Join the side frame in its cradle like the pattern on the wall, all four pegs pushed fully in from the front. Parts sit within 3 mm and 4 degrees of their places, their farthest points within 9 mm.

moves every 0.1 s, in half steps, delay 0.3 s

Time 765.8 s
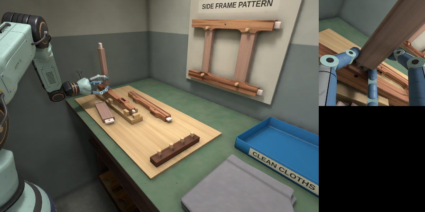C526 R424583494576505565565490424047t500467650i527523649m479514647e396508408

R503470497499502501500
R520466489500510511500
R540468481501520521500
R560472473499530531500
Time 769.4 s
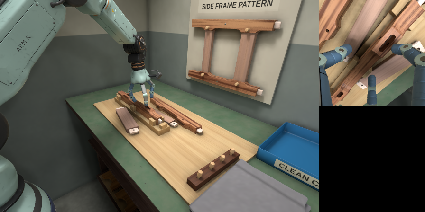C526 R483587447512599498431507428080t500452647i542523647m459524647e443479381

R502502487501510507500
R502502490500506506500
R502502493501504504500
R500506497500504503500
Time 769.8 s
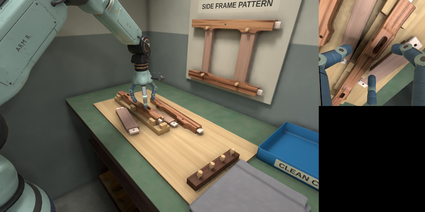C526 R484587444503600499423502436080t500452647i542523647m459524647e445479380

R500510500
R500518500500500500500
R500526500
R500530500
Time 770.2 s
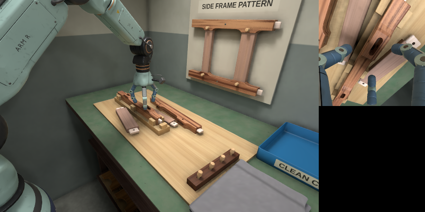C526 R484588442500600499420500440080t500452647i542523647m459524647e446479379

R500532500
R500528500
R500522500
R500516500
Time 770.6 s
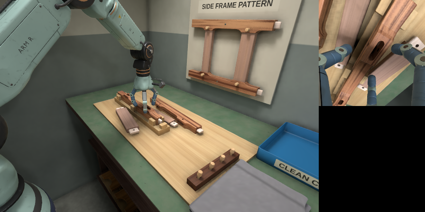C526 R484593442500600499420499440080t500452647i542523647m459524647e447481381

R500510500
R500506500
hold
hold
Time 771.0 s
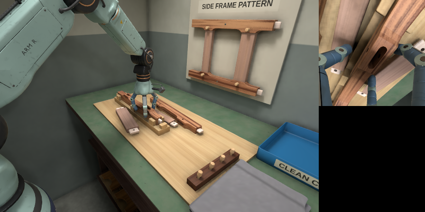C526 R484598442500600499420499440080t500452647i542523647m459524647e449483382

Rt500503500i497499500m502499500
Rt500514501i490495501m509495501
Rt500508504i492496502m507496502
Rt500509504i492496502m507496502
Rt500511502i491495501m508495501
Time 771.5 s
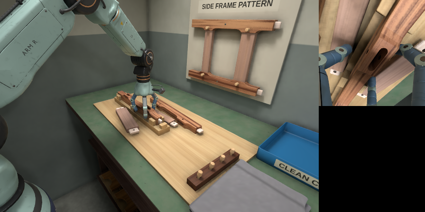C526 R484599442500600499420500440080t500452647i542523647m459524647e449483383

Rt500516499i490494499m510495500
Rt500517497i489493498m510494499
Rt500517497i489493498m511494499
Rt500518495i489492497m511492498
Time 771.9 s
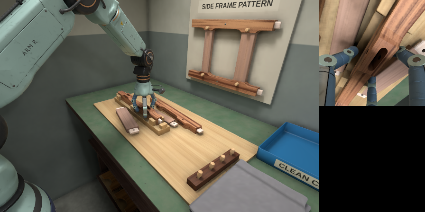C526 R484599442500600499420500440060t500463650i533519649m466519649e449483383

Rt500519494
Rt500519493i490490497m509491497
Ri491490497
Rt500510496i494494497m512491497
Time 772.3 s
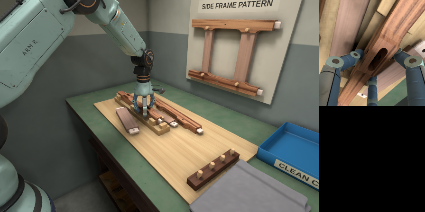C526 R484599442500600499420500440044t500476650i527518649m473518650e449483383

R496500501
R493500504
R490500507i495495498m512490497
R486500508t500510497i496495498
R480500511500498500500m511491497
R471500516t500511496m511491497
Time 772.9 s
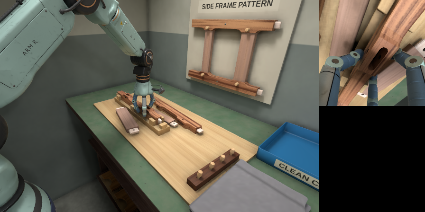C526 R483599443500600499420500440042t500475650i526518649m475517650e448483383

R466500519m507492497
R461500523t500523491i488492495m510488493
R457500524t500533485i478487489m516484488
R453498528501496501500t500540479i472483483m521479482
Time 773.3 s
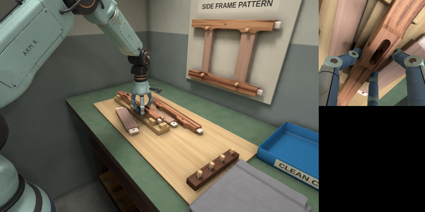C526 R480599445501600499420500439036t500471651i524515647m485514648e447484384

R454498530i476482484m520478482
R455496529t500536482i480481486m519476483
R455496529i483480487m518475483
R455496529501496501500
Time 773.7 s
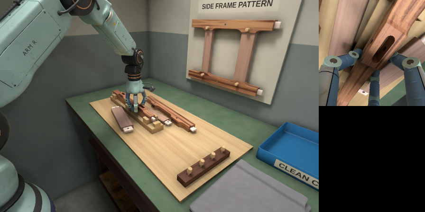C526 R472599449501600499421500439028t500473650i516515645m490514646e444484386

R454498530i484479487m517475483
R454498530
R457498527
R458496526500496503500t500537481i485478487m516474484
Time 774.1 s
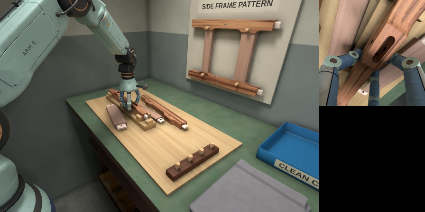C526 R464599455501600500422500438028t500473650i516514645m490513646e440485389

R464496523
R468498522500496500500
R471498519i486478488m515474485
R474498516
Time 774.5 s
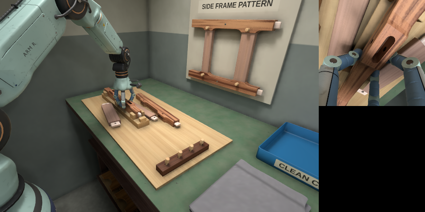C526 R457599459500600499422500438027t500473650i516514645m490513646e437486391

R478498515
R483498511i488477489m514474486
R488496508
Rm513473486
